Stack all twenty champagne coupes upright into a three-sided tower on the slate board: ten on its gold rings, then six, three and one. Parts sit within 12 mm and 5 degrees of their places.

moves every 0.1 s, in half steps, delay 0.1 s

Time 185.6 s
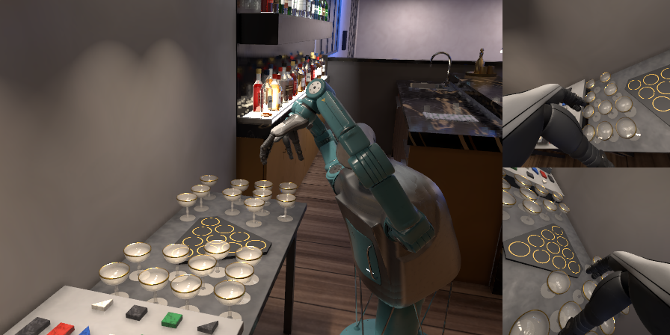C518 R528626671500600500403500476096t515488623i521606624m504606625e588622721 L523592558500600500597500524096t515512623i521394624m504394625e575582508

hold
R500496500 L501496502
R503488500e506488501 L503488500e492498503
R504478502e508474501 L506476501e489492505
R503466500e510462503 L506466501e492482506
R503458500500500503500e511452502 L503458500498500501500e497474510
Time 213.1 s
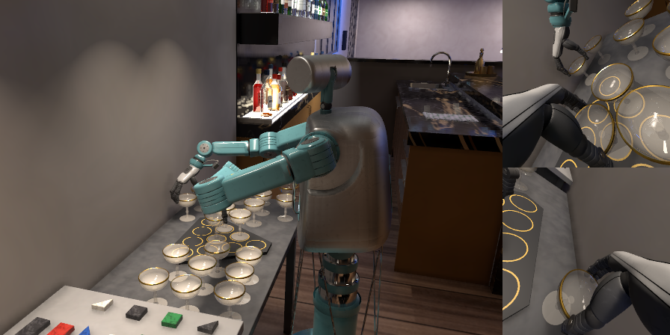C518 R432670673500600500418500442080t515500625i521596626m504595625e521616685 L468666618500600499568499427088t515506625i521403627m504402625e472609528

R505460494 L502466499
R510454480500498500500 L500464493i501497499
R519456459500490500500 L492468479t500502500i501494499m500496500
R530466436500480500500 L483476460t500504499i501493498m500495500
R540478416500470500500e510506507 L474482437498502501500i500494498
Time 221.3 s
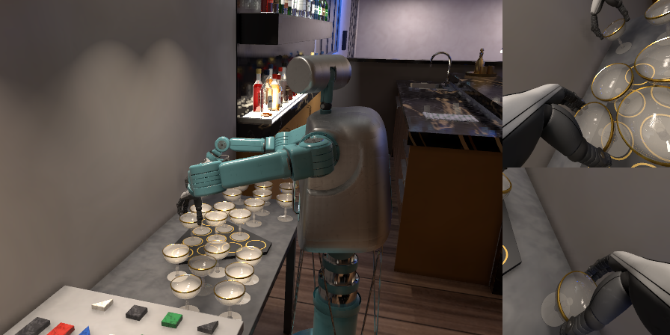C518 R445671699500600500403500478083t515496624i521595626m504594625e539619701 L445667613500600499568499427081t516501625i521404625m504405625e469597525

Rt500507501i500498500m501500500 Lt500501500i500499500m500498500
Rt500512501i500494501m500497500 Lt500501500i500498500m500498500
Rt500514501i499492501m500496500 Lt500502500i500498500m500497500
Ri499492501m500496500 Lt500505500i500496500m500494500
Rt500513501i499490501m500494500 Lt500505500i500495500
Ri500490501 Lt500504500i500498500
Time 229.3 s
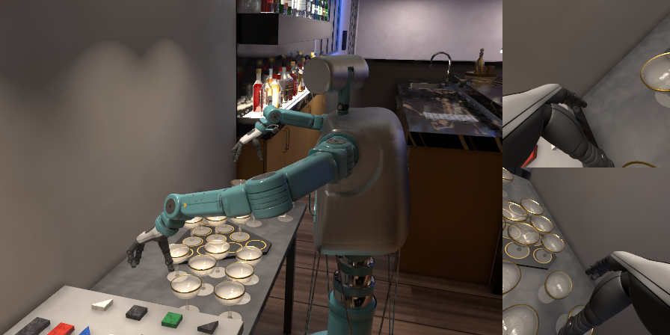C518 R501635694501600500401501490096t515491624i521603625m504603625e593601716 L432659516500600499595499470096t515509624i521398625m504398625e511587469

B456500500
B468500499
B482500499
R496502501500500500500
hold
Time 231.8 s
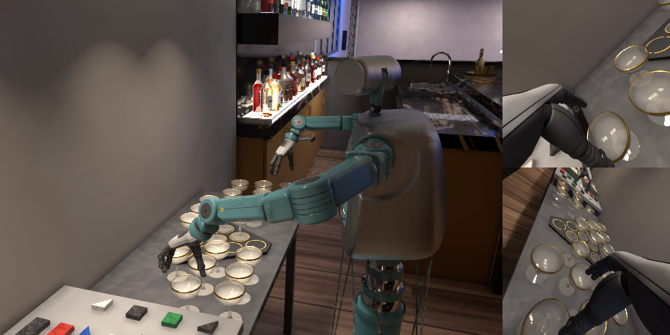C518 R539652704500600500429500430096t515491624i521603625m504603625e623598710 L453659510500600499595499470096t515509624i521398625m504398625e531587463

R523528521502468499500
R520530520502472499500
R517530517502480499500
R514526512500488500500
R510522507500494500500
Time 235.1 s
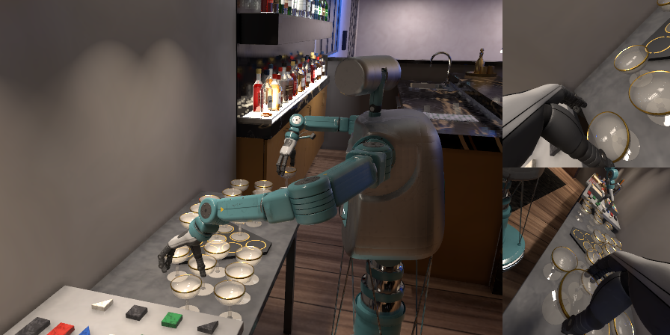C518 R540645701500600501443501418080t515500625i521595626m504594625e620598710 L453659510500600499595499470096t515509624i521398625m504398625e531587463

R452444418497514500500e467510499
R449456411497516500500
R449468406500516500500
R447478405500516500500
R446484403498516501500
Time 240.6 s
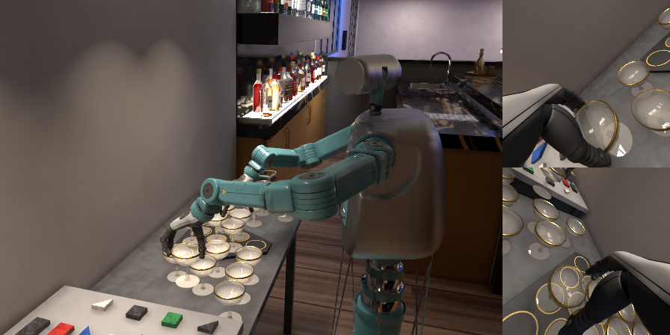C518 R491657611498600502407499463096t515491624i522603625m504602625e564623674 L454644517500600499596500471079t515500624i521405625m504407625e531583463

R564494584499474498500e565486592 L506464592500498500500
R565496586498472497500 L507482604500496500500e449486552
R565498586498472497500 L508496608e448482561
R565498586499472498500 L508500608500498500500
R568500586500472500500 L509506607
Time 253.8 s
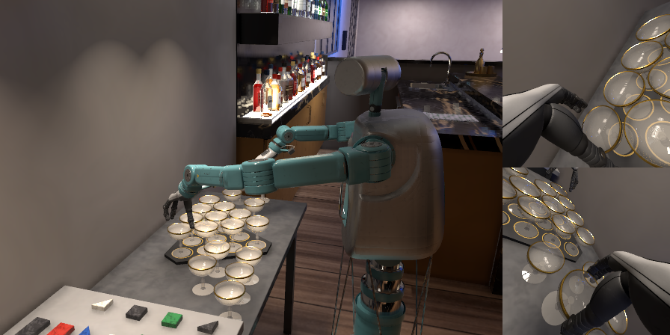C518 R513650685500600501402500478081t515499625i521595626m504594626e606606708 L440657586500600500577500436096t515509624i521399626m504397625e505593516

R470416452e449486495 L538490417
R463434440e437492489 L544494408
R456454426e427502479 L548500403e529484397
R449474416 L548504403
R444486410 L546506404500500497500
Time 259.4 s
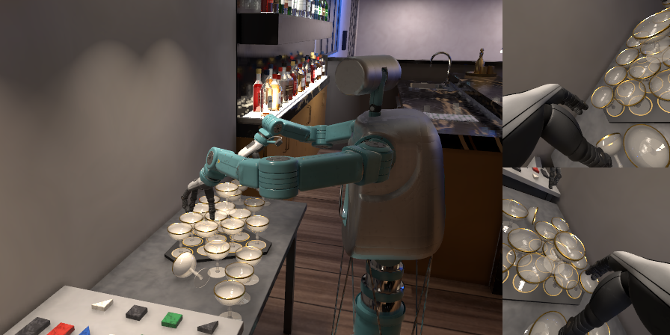C518 R497638651500600500402500478096t515491624i521602625m504603626e578610696 L459638562500600500580500440091t515507624i521401626m504399626e514582484

L478502497497468500500
L472504496497464500500
L472508496497464500500
L475512496496466501500
L476514498496466501500
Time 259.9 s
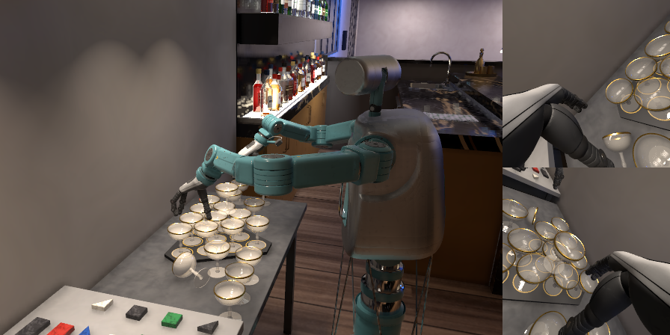C518 R497637651500600500402500478096t515491624i521602625m504603626e578610696 L452640560501600497595498468095t515509624i521400626m504397626e511582490

L479518498496464501500
L480520500498464501500e488502534
L483522500498466501500
L484522499496466501500
L489528498496466501500
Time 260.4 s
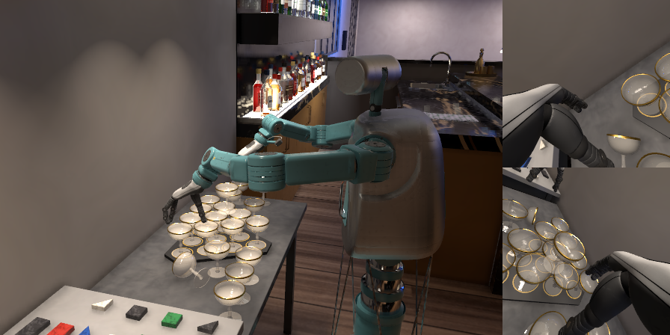C518 R497637651500600500402500478096t515491624i521602625m504603626e578609696 L447645560502600495600498500095t515509624i521400626m504397626e507584499

L490530500497466500500
L490532500497466500500
L490532500496464501500
L493534500496464501500
L496538501497466500500
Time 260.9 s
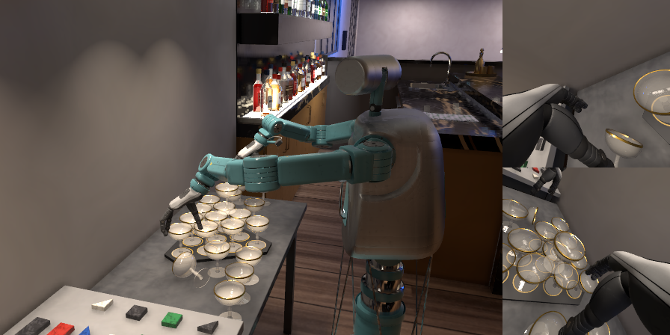C518 R497638651500600500402500478096t515491624i521602625m504603626e578609696 L445654560504600493594498533095t515509624i521400626m504397626e505589511

L497540500497466500500e498518544
L499540498496466501500
L499540498496466501500
L500544500497466500500
L502542499498468501500
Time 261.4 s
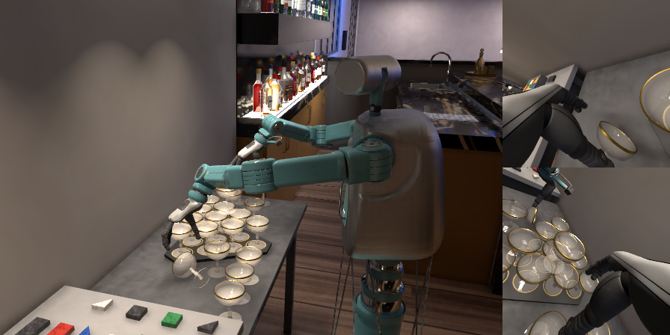C518 R497637651500600500402500478096t515491624i521602625m504603626e578610696 L444665559507599493579499561095t515509624i521400626m504397626e505596523

L503540498498472501500
L500532497498484501500
L502524499497494500500
L500514500
hold
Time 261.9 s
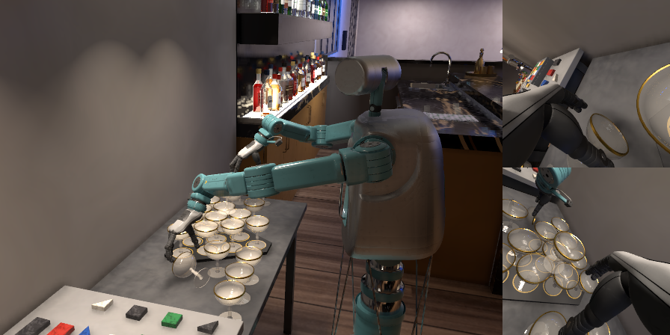C518 R497637651500600500402500478096t515491624i521602625m504603626e578610696 L445673559508599492570500571095t515509624i521400626m504397626e507601530

hold
L502514499504502502500
L504530499505502504500
L505538496
L503538498
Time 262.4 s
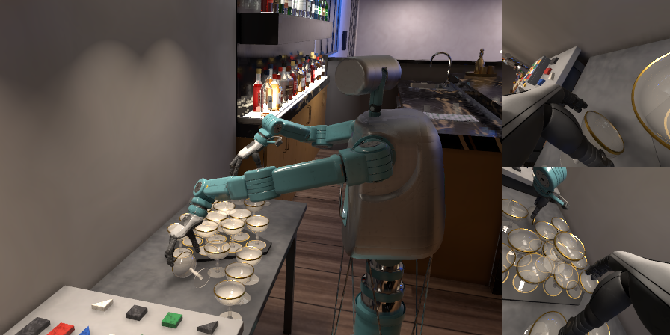C518 R497637651500600500402500478096t515491624i521602625m504603626e578610696 L445678559507600494571500570095t515509624i521400626m504397626e507604529

L502534499
L502528499t500496501i500499500m500502500
L502522499t500494501i501504500m500508500
L502514499t500494500i501497499m500510500
L500506500m500504500
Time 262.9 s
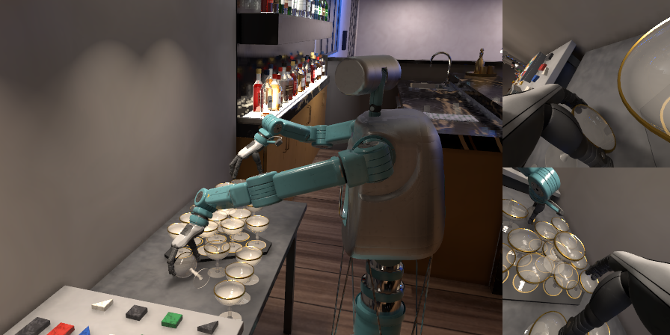C518 R497637651500600500402500478096t515491624i521602625m504603626e578610696 L446685558507600494571500570086t515504625i521401626m504404626e509608532

Lt500501500i500498500m500499500
Lt500493501i499508501m500502500
Lt500485502i499514502m500506500
Lt500501500i500499500m500500499
Lt500495501i500500501m500499500
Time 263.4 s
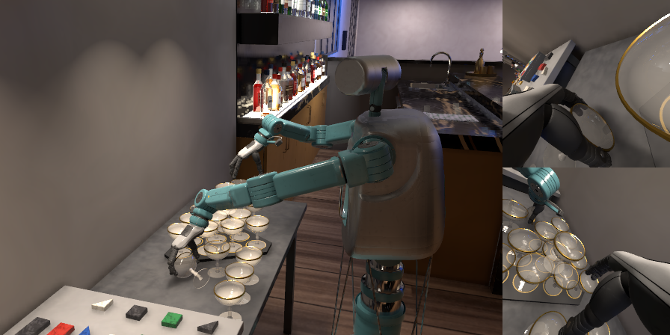C518 R497637651500600500402500478096t515491624i521602625m504603626e578610696 L446685558507600494571500570081t515501625i521402626m504407625e509608532

Lt500488501i500507502m500502500
Lt501482501i500513502m500505500
L500502500
Lt501483501i499512502m500504500
L500496500m500505500
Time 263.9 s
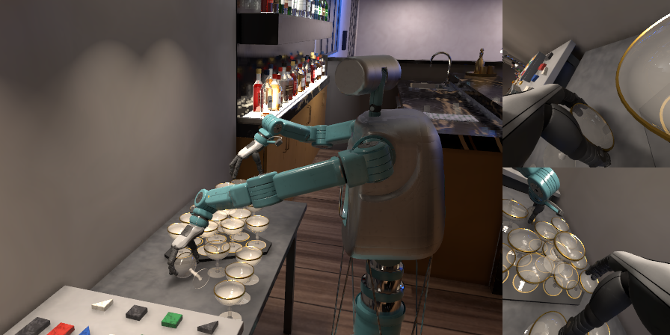C518 R497637651500600500402500478096t515491624i521602625m504603626e578610696 L446685558506600494571500570079t515499625i521402626m504408625e509608532

L500486500
L500472500e491476487
L499458498
L499450498502500503500
L500444497512502509500
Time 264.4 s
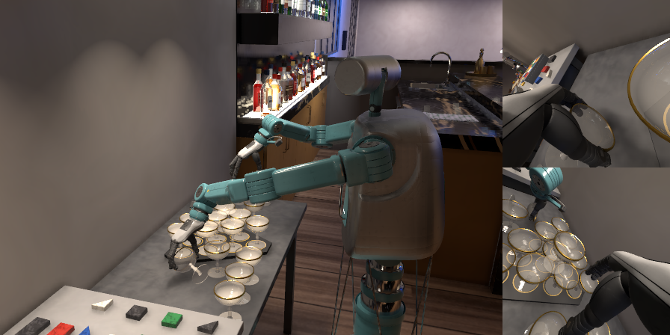C518 R497638651500600500402500478096t515491624i521602625m504603626e578610696 L446677558505600495571500570079t515499625i521402626m504408625e507603527

L502442496519502513500
L502442496523502518500
L503446498527504520500
L503448498527504520500e506474426
L502450496527504520500e510476433
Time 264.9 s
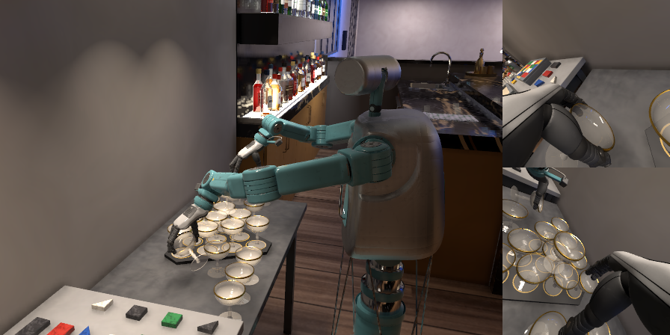C518 R497638651500600500402500478096t515491624i521602625m504603626e578610696 L446662558489598516573497568079t515499625i521402626m504408625e506595507

L502452496527504520500e512484439
L500454497527504520500e516490441
L500458497527504520500e517494445
L500462500527504520500
L500464500528504522500
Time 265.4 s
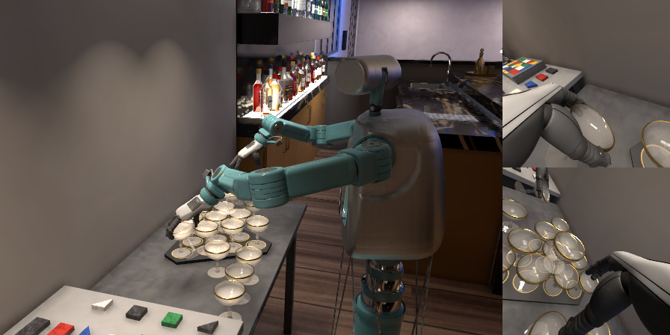C518 R497638651500600500402500478096t515491624i521602625m504603626e578610696 L445650559472587540577495564079t515499625i521402626m504408625e511592492

L499466498528504522500
L497468500527504520500
L497472502527504520500
L497476502528504522500
L496480501528504522500
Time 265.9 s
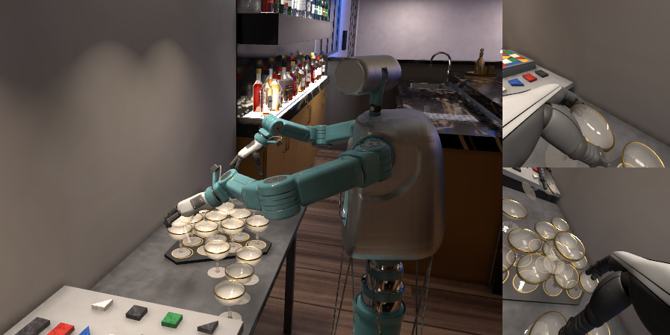C518 R497638651500600500402500478096t515491624i521602625m504603626e578610696 L444641560459567562580494560079t515499625i521402626m504408625e516595482

L495482504527504520500
L494486505527504520500
L492490506528504522500e521540485
L492492506528504522500e521552492
L492498506527504523500e522556496
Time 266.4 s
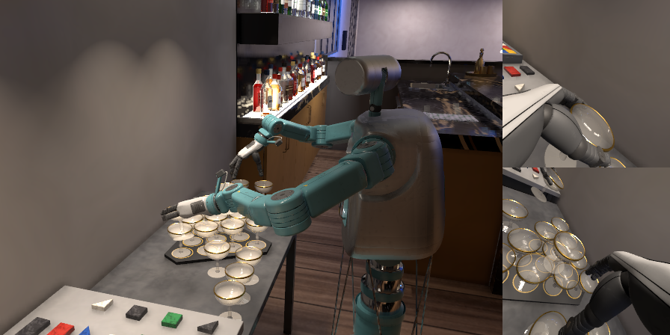C518 R497638651500600500402500478096t515491624i521602625m504603626e578610696 L442637562451540577583495555079t515499625i521402626m504408625e521604477

L492500506524504519500e524558502
L495502506522504516500e528564507
L497502502517502513500e525556507
hold
hold
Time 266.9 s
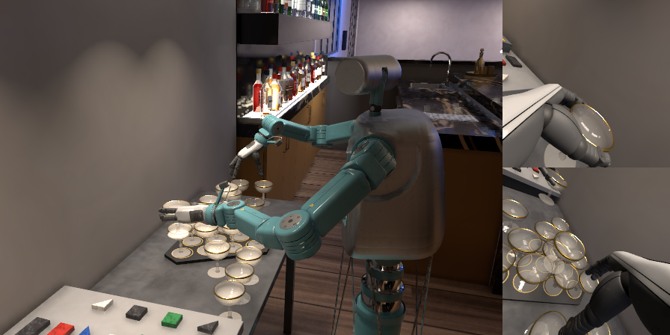C518 R497638651500600500402500478096t515491624i521602625m504603626e578610696 L441636563449520584585497552079t515499625i521402626m504408625e527617478

hold
hold
Lt502484501i501511502m500504500
hold
hold
hold
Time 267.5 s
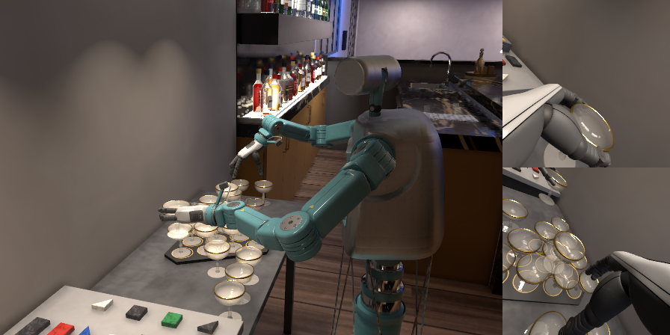C518 R497638651500600500402500478096t515491624i521602625m504603626e578610696 L441636563449520584585497552079t515499625i522402626m504408625e527617478

L505500516e501516512
L509500536e502530526
L513502558e499542543
L514500569501500502500e499550556
L516502575e503556565
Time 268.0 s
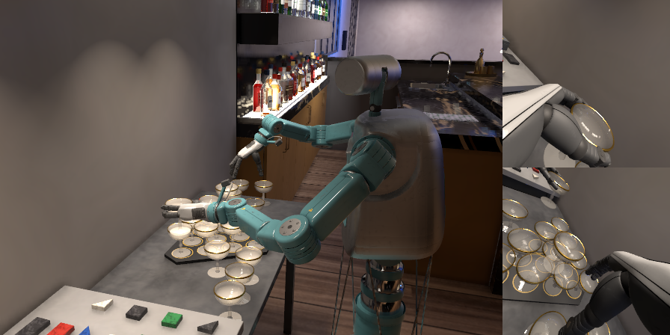C518 R497637651500600500402500478096t515491624i521602625m504603626e578610696 L442636572449520584585497552079t515499625i522402626m504408625e527625487

L517502577e506554570
L516502573e512550571
L515504564e516548570
L512504553501500502500e518540561
L510506547t503484500i499511501
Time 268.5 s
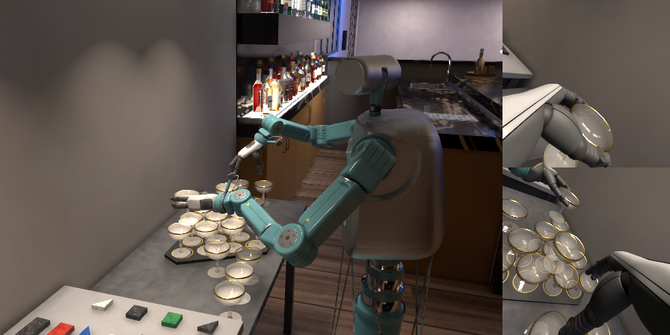C518 R497638651500600500402500478096t515491624i521602625m504603626e578610696 L446637591449520584585498552079t515499625i522402626m504408625e530638505

L508506538
L507506530503500500500
L504506519
L502506513
L500506507
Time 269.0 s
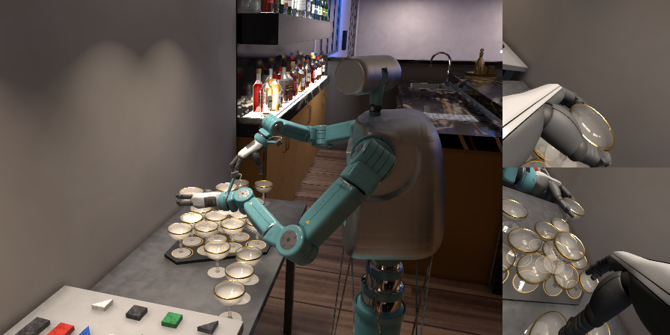C518 R497637651500600500402500478096t515491624i521602625m504603626e578610696 L448639599449518584585497552078t516499625i521404626m504408625e531641512

L501504504
L501502502
hold
Lt500484501i500508502
hold
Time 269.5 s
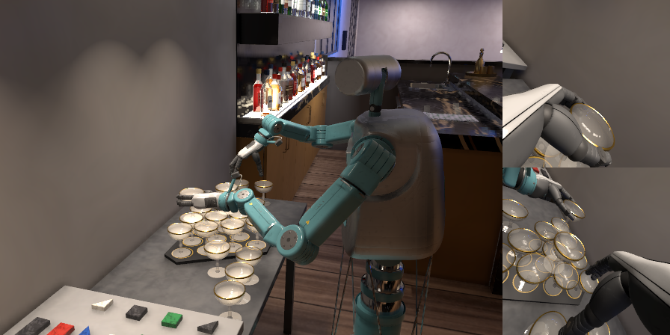C518 R497638651500600500402500478096t515491624i521602625m504603626e578610696 L448640600449518584585497552078t516499625i521403626m504408625e531641512

L500500500
L500508500
L500516500497500500500
L500518500
L500516500497500500500
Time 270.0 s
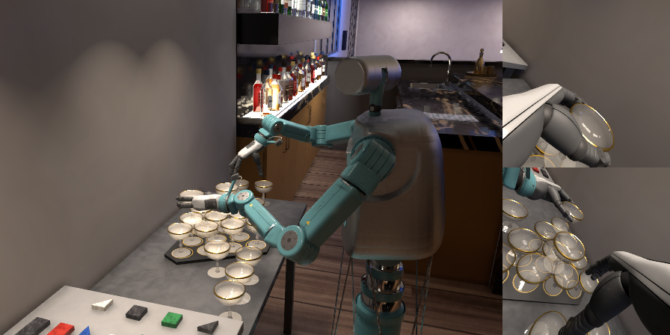C518 R497638651500600500402500478096t515491624i521602625m504603626e578610696 L448642600449519584585498552079t515499625i521402626m504408625e532642513

L499512498e510510507
L500508500e514512509
L500506500
Lt501488501i500508501m500503500
L502502499t500496500i500503500m500501500
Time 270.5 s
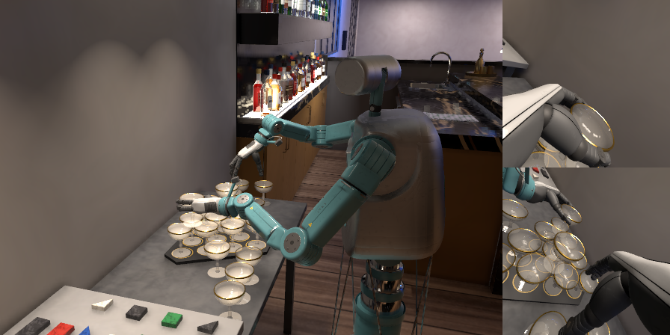C518 R497637651500600500402500478096t515491624i521602625m504603626e578610696 L448644600449520584585498552079t515499625i521403626m504408625e534644514

Lt500501500i500499500m500499500
Lt500501500i500498500m500499500
Lt500502500i500498500m500498500
Lt500502500i500498500m500497500
Lt500505500i500497499m500492500
Lt500508499i500496499m500488500
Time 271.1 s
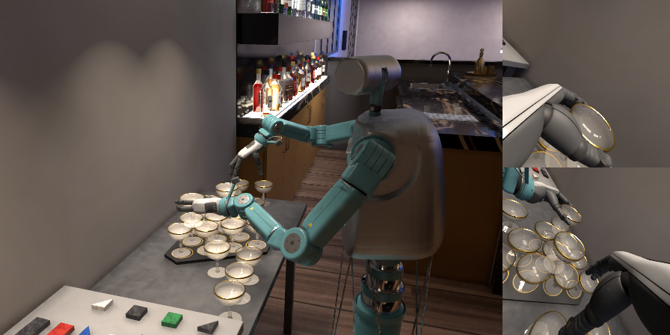C518 R497638651500600500402500478096t515491624i521602625m504603626e578610696 L448645600449520584585498552089t515504625i521397625m504404625e534644514

Lt500507499i500496499
Lt500505498i500495498
Lt500503499i500498499
hold
hold
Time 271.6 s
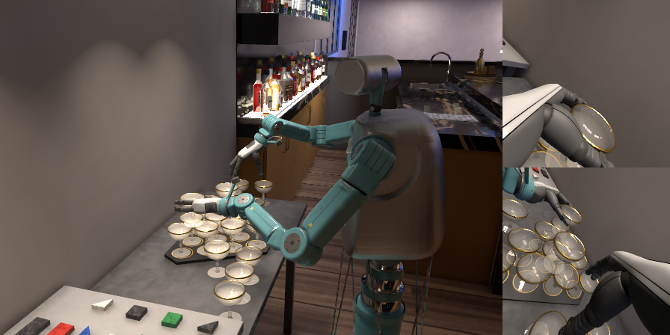C518 R497638651500600500402500478096t515491624i521602625m504603626e578610696 L448645600449520584585498552096t515513623i521398625m504394625e534644514

hold
Li500496499
Li500495498
Li500496499
Li500499500
hold
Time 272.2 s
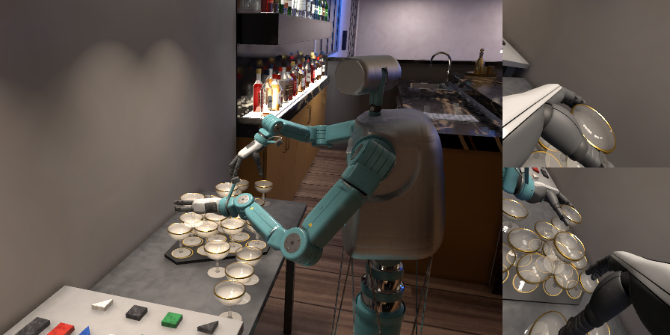C518 R497637651500600500402500478096t515491624i521602625m504603626e578610696 L448645600449520584585498552096t515513623i521393624m504394625e534644514

hold
hold
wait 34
L502494493
L509488486
L515482474
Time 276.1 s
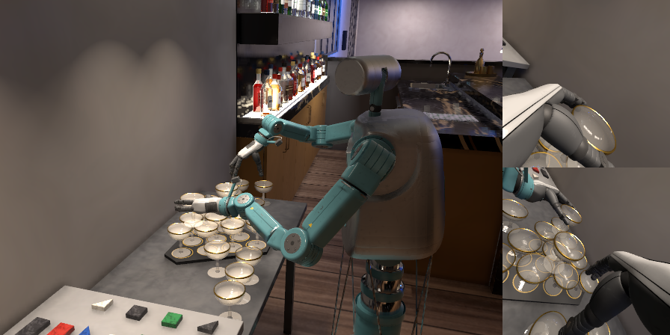C518 R497638651500600500402500478096t515491624i521602625m504603626e578610696 L449643598449520584585498552096t515513623i521395625m504394625e535644512

L521476465
L526472454492504499500
L530472446480508497500e489468421
L533474441474512495500e484452410
L535476437471514494500e485442409
